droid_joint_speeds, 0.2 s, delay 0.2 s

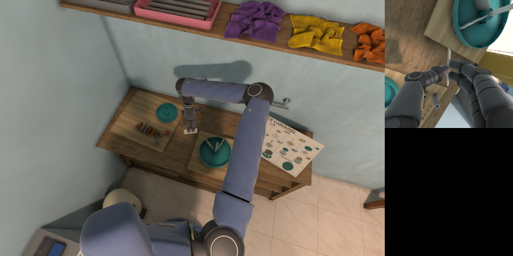R joints 105 28 -125 90 -73 30 -34, 746 -207 190, -34 0 -94, -94 -3 34, 0, tips 0 -11 176, 15 10 177, -15 10 178. Torso joints 737. Base. Camera 108 -148 1371, 48 -5 -88, -11 -99 0

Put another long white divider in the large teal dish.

[0.05, 0.40, -0.06, 0.11, -0.14, 0.07, 0.00, 1.00, 0.000, 0.000, 0.000, 0.000, 0.000, 0.000, 0.000, 0.000, 0.000, 0.000, 0.000, 0.000, 0.00]
